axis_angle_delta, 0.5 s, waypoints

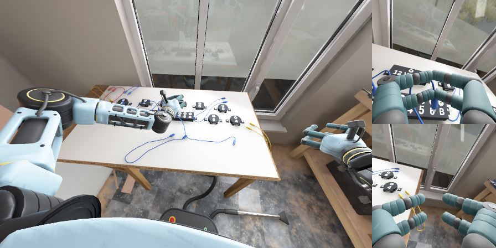R 493 -394 231, 93 0 -37, 11 -95 28, 26, tips 19 -21 109, 19 21 109, -19 21 109, -19 -21 109. L 626 170 169, 97 -2 -24, 7 -93 35, 0, tips 19 2 108, 19 -7 106, -19 -5 107, -19 7 107. Base. Head 12 50. Camera 128 15 590, 62 13 -77, 21 -98 0

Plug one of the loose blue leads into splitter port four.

right position: 0.0 0.0 0.0; gripper: 2.5; thumb: 0.0 0.1 0.0; index: 0.0 0.0 0.0; middle: 0.0 0.0 0.0; ring: 0.0 0.0 0.0
left position: 2.6 2.5 -4.7; rotation: 0.87 -0.47 -0.13 23.6; thumb: 0.0 -1.2 -1.1; index: 0.0 1.5 -1.2; middle: 0.0 1.5 -1.5; ring: 0.0 -1.6 -1.5
